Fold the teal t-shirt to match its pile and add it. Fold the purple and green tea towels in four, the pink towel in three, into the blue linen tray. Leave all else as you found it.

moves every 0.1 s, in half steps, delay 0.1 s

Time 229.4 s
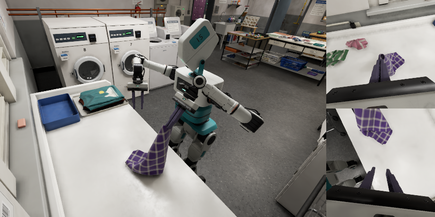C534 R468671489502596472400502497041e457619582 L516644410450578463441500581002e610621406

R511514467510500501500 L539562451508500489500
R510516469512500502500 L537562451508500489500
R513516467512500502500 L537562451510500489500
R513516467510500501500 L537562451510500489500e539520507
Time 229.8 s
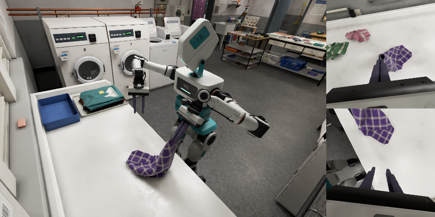C534 R470674482502598481400501497041e458618570 L524658400457584468441500581002e620629406

R513518467510502501500 L537562451508500489500e533512509
R513518467508502501500 L535558452508500489500e525518506
R512514471506500501500 L528548461505500491500e518514504
R509510479506500501500 L522534471503500492500
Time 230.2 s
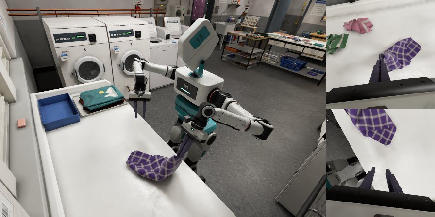C534 R473678474501599488400501498041e461617558 L532671389464590474441499581002e627633408

L512514486
hold
L500500500
R500500500
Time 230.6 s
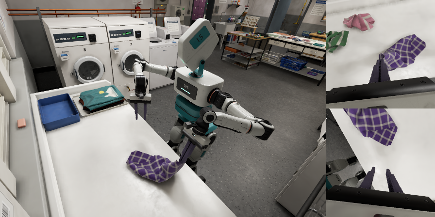C534 R474679473501600490400500498041e462618553 L534674386466591475441500581002e629634408

hold
hold
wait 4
R505506493498506500500 L498488500500500502500
R512512484496514499500 L496474497499500504500
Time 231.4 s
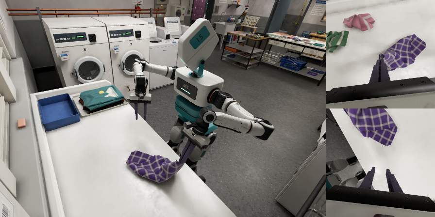C534 R474679473501600490400500498041e462618553 L534674386466591475441500581002e629634408

R522520475494522499500 L495458493497500506500
R528526470492528501497 L495446493495500505500
R531528466492532501500 L495440493495498507500
R531526466490532499500e512496475 L495440493495498507500
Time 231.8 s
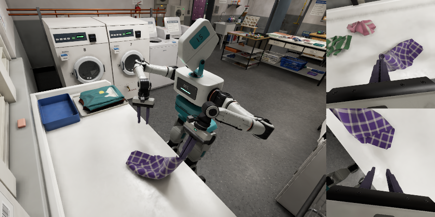C534 R479684467498599485401501516041e463619550 L533664385462588472441500581002e628633408

R531528466490532499500e511498477 L493440491495500507500
R531526466490532499500 L493442493493500507500
R531528464490530499500 L495440493493500507500
R529526466492530501500 L495442493495500507500
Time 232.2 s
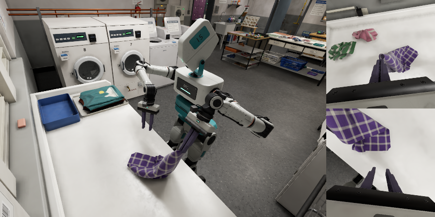C534 R485689460495598480407503537038e466619545 L532652384458585469440500580002e627630408

R524522473494524501500 L495454493495500505500
R517516480494518499500 L497468494497500504500
R507508491 L498482498
R502502498498502500500
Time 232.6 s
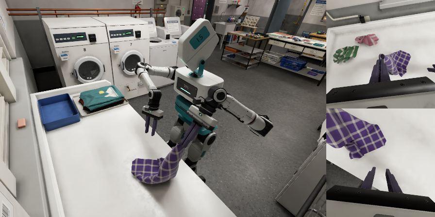C534 R490694454491597477415505553038e468620539 L531642382454582467441500580002e625628408

hold
hold
hold
hold
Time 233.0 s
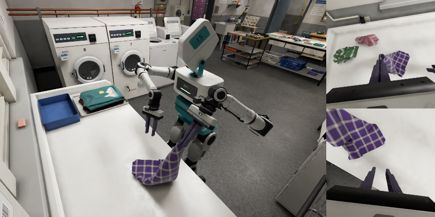C534 R491694454491597476416506554038e468620539 L531641382454582467441500580002e624628408

hold
L500502500
hold
hold
hold
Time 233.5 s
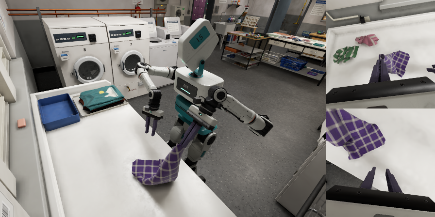C534 R491694454491597476416506554038e468620539 L531642382454582467441500580002e625628408

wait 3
L494498501 B500500502
R505500497 L492498503 B500500505
R507500493 L494500503 B500500508
R507500491500498500500 L492502503500502502500 B500500510
R507500493500496500500 L485500504500504502500 B500500513
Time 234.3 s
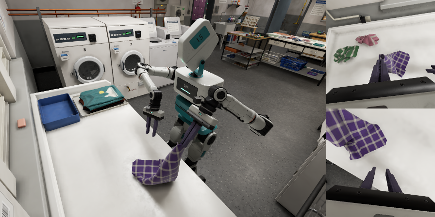C534 R492694452492597476415506553038e469620537 L532642382455582466439500580002e625627408

R507500493 L479500507500504500500 B500500516
R507500493500498500500 L475498509500506500500 B500500518
R507500495 L471500508500506500500 B500500519
R507498495500498500500 L464500509500506500500 B500500521
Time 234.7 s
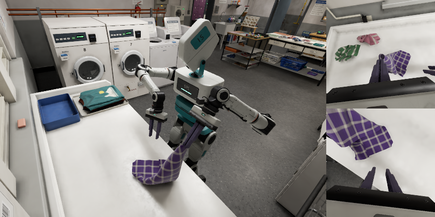C534 R498694447493597476412506547038e470620530 L535642381455582465439499579002e628627410

R505498497 L460500511498506500500e476484497 B500500522
R505500497 L460500513498508500500e476484497 B500500522
L458498512500508502500e471492494 B500500523
L454500512500508500500e469492494 B500500523
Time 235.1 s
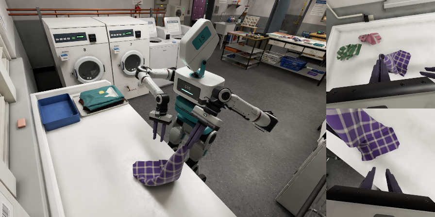C534 R505694441495597475409506540038e472620522 L537642381456582464437500578002e631624412

L454500512500510500500e467492493 B500500522
L454498514500510502500 B500500521
L454500514500508502500 B500500520
R498500502 L456500512500508500500 B500500519
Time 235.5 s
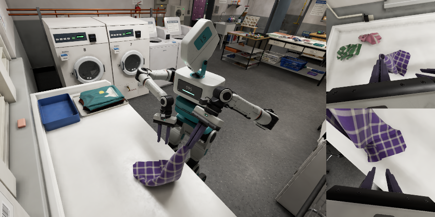C534 R512694436497597475406506534038e473620515 L537642381455582464438500578002e633623414

R495500503 L458500512500508500500 B500500517
R494500503 L462500511500506500500 B500500514
R494500503500502500500 L466500509500506500500 B500500511
R491500505 L468500510500506500500 B500500509
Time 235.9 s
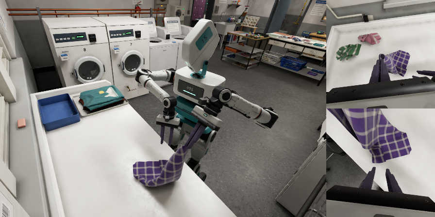C534 R517694433498597475404506529038e474620510 L536642381455582465438500578002e632621416

R491500505500502500500 L475500507500504502500 B500500507
R491500505500502500500 L481498505500504502500
R491500505500504500500 L485498504
R491500505 L485500504500502500500
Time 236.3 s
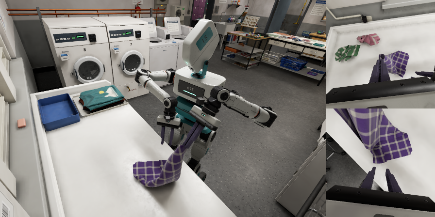C534 R517694433498597475404506528038e473620509 L534642381454582465439499579002e631621416

R494500503
R498500502 L498500502
hold
hold
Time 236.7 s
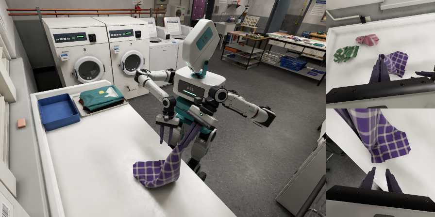C534 R516694434498597475405506530038e472620510 L532642382454582466440499580002e629621416

hold
L500500500
hold
hold
R497508495502506500500
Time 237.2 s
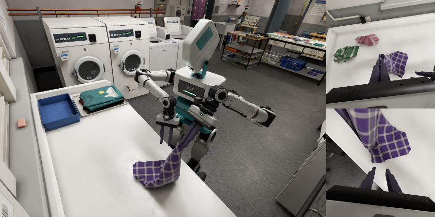C534 R516694434498597475405506530038e472620510 L532642382454582466440499580002e629621416

R491518489502514500500
R488530482504522501500
R485536478504526501500
R485540478506528501500
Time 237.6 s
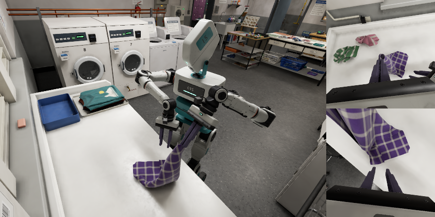C534 R515696432496597476407505537038e474622508 L532642382454582466440499580002e629621416

R483540475506530501497
R483540475506530501500
R483538477504530501500
R486532482502524502500
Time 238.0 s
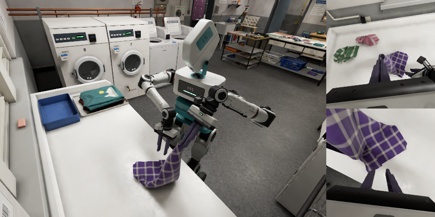C534 R511705427491598483417503556038e480627502 L532642382454582466440499580002e629621416

R492522487502516502500
R497510494502508500500
hold
hold
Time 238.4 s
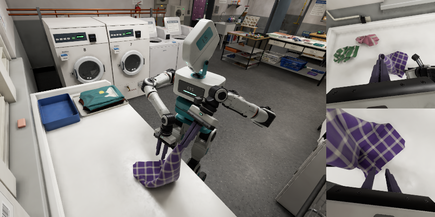C534 R509711423488598487428500569035e485631498 L532642382454582466440499580002e629621416

R500500500
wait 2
R503504496500496500500
R507510493502494498500
R511520491505490497500
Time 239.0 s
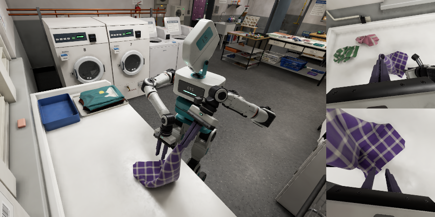C534 R509712423488598487427500568035e485631498 L532642382454582466440499580002e629621416

R511526491505486497500
R509526493503490496500
R507526495502494498500
R503522496
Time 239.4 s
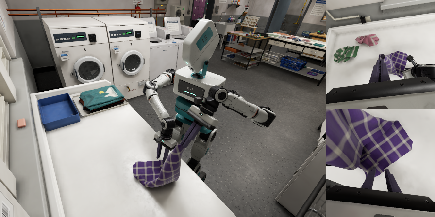C534 R511717421492599489422500562035e487635496 L532642382454582466440499580002e629621416

R503518496
hold
R500502500
hold
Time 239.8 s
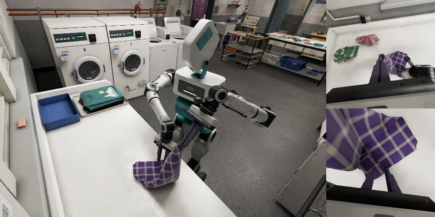C534 R512720421492599490421500561035e489638495 L532642382454582466440499580002e629621416

hold
R500500500
R500504500
R500508500
R498510498
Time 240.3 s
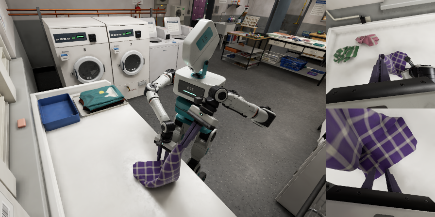C534 R511721421492599490421500561035e489638496 L532642382454582466440499580002e629621416

R498510498
hold
R500510500500500500490
R500510502500500500490
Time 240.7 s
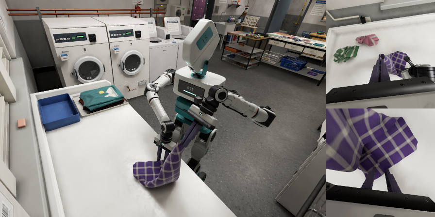C534 R511721420492599489421500561035e489638495 L532641383454582466440499580002e629621416

R500510502502500500490
R498510502
R498508502502500502490
hold
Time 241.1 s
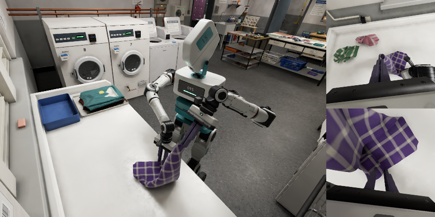C534 R512721420493599489421501561025e489638495 L532642382454582466440499580002e629621416

hold
hold
R496510501500500500493
hold
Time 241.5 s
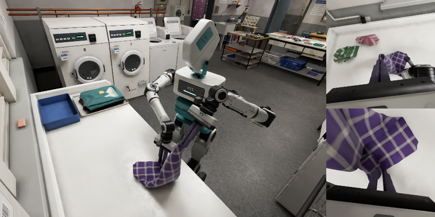C534 R512721420492599489421501561015e489638495 L532642382454582466440499580002e629621416

R497508504502500502495
hold
hold
R498510502
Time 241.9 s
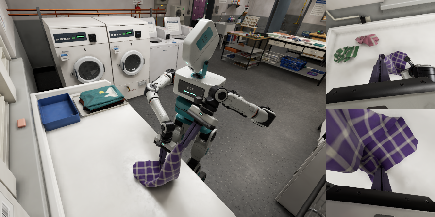C534 R511721420492599489421501561002e489638496 L532642382454582466440499580002e629621416

hold
R500508502
hold
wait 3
R499498506
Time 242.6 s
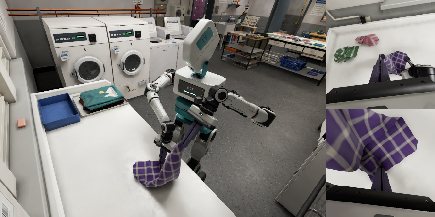C534 R511721420492599489421500561002e489638495 L532642382454582466440499580002e629621416

R501488510
R500472514
R501458518500498498500
R500464516500496498500
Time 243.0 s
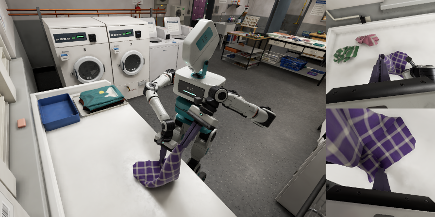C534 R511718422492599489421500561000e487636497 L532642382454582466440499580002e629621416

R499484508
R500498502
hold
R500500500
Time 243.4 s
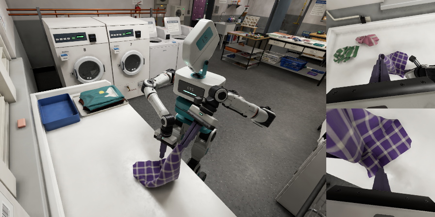C534 R511713424493599489420501560000e484633498 L532642382454582466440499580002e629621416

hold
hold
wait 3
R500498498505502497520
R501498496509502491540
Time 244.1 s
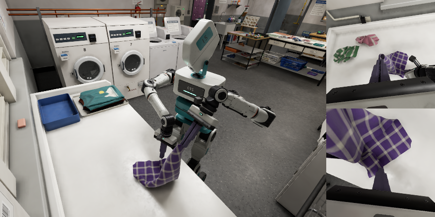C534 R511713424493599490420500560000e485633498 L532642382454582466440499580002e629621416

R501498496512502488500
R500498498512502489500
R500498498507500493500
R500498500502500498500
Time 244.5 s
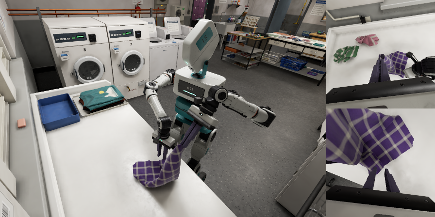C534 R512712424501600498421502561039e488635496 L532642382454582466440499580002e629621416

R500500500
hold
hold
hold
R503504494500496500500
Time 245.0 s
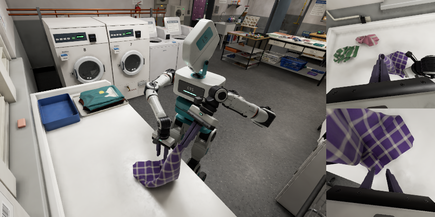C534 R511712423501600499421502561040e489636496 L532642382454582466440499580002e629621416

R506508487500492498500
R509514481500486498500
R509518481500484498500
R506522485498488500500
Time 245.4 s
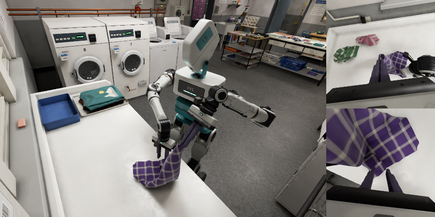C534 R513715421502600499416502555040e492638494 L532642382454582466440499580002e629621416

R503526492498494500500
R501524496
R502518498
R502510500
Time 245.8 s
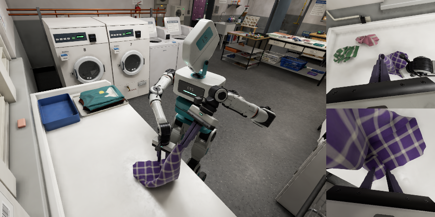C534 R514720419503600499414503551040e496641493 L532642382454582466440499580002e629621416

hold
R498500500500500500497
hold
hold
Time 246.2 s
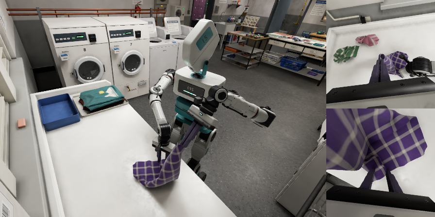C534 R513720419503600499414503551040e496642493 L532642382454582466440499580002e629621416

R500500500500500500508
hold
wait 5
R500502500
R500506500
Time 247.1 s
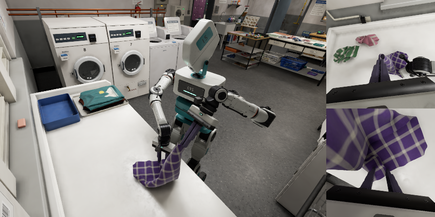C534 R514720419503600499414503551038e496642492 L532642382454582466440499580002e629621416

R500510500
R502510500
R502510500
hold
R500508500
hold
R502508500500500500490
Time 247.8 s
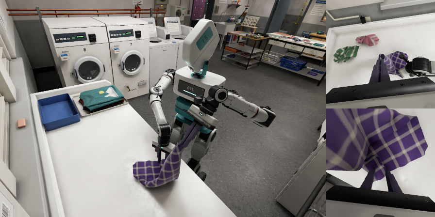C534 R513721419503600498414503551038e496643492 L532642382454582466440499580002e629621416

R502508500500500500490
R500508500500500500490
hold
R502508500
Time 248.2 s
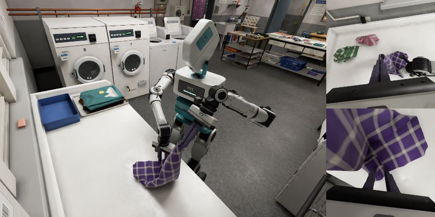C534 R513721419503600498414503551028e496643493 L532642382454582466440499580002e629621416

R502510500
R502510500500500500493
hold
hold
R502510500500500498504
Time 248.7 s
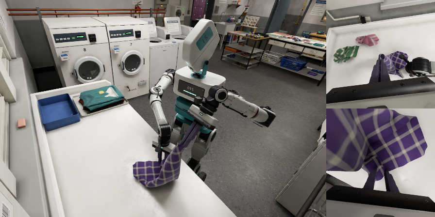C534 R513721419502600498414502552028e496643492 L532642382454582466440499580002e629621416

R502510500500500498490
hold
R502510500500498500490
R502510500500498500490
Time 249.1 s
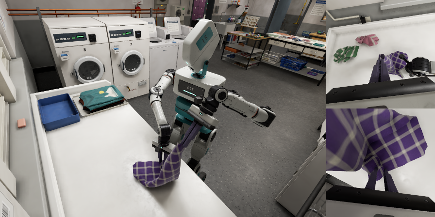C534 R513721419502600499414503552022e496643492 L532642382454582466440499580002e629621416

hold
R502508500500500498500
R502508500500500498495
hold
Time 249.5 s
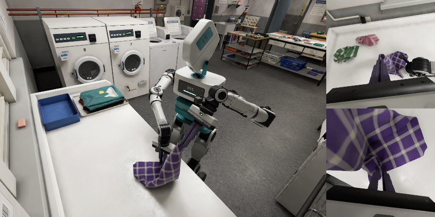C534 R513721419502600499414502551013e496643492 L532642382454582466440499580002e629621416

hold
R502508500500500500504
R502510500500500500510
hold
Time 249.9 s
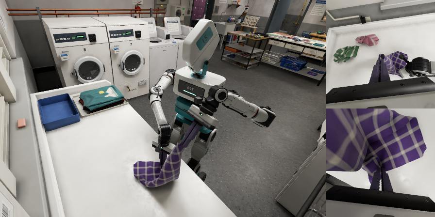C534 R513721419502600498414502551006e496643492 L532642382454582466440499580002e629621416

R502508500500500498493
R500508502500500498491
R500510502500500500491
R500510502502500500491
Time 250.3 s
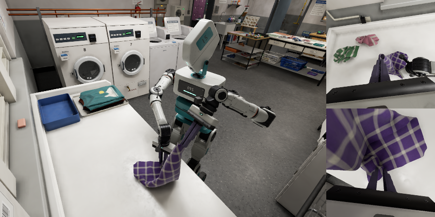C534 R513721419502600498414503551008e496643492 L532642382454582466440499580002e629621416

R502510500502500498495
R502508500500500498500
hold
R502510500
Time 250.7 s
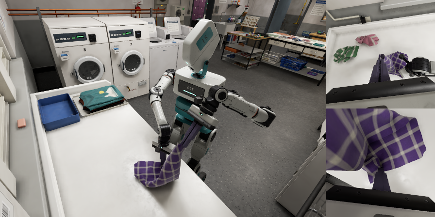C534 R513721419503600498414503551000e496643492 L532642382454582466440499580002e629621416

hold
hold
hold
R502508500
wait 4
R501498504
R501484506
